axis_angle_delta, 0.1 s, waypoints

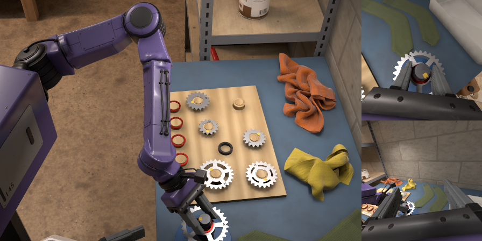R 505 -168 356, 73 68 -7, 69 -72 9, 94. L 561 53 119, 65 -25 -72, -36 -93 0, 43. Base. Camera 673 -536 1210, -18 62 -76, 96 28 0

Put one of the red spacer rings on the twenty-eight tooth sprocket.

right position: 0.0 -0.1 0.0
left position: 0.0 0.0 -0.2; rotation: -0.61 -0.10 0.79 0.4; gripper: 3.3
base: 0.0 0.0 0.0
